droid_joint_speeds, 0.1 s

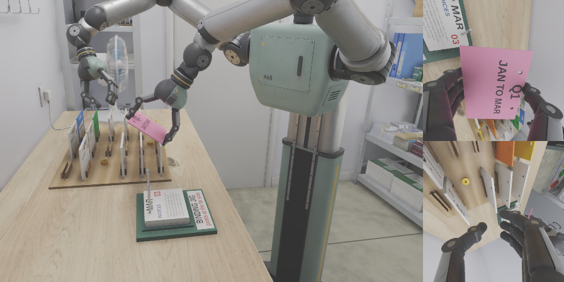R joints -36 135 10 85 -24 66 2, 560 -373 229, -2 57 -82, -77 52 37, 23, tips 0 -21 145, 23 19 147, 0 19 147, -23 19 147. L joints 119 3 -109 104 -53 -8 -30, 541 -144 198, 46 -33 -83, 59 -58 56, 98, tips 0 60 145, 23 -56 147, 0 -56 147, -23 -56 146. Torso joints 774. Base. Camera 1026 614 485, -65 -68 -34, -73 68 3

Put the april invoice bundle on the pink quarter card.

[-0.25, 0.23, -0.14, 0.08, 0.23, -1.06, -0.40, 0.82, 0.000, 0.000, 0.000, 0.000, 0.000, 0.000, 0.000, 0.000, 0.000, 0.000, 0.000, 0.000, -0.03, 0.19, -0.23, -0.44, -0.32, 1.06, -0.26, 0.34, 0.000, 0.000, 0.000, 0.000, 0.000, 0.000, 0.000, 0.000, 0.000, 0.000, 0.000, 0.000, -0.007, 0.000, 0.000, 0.00]
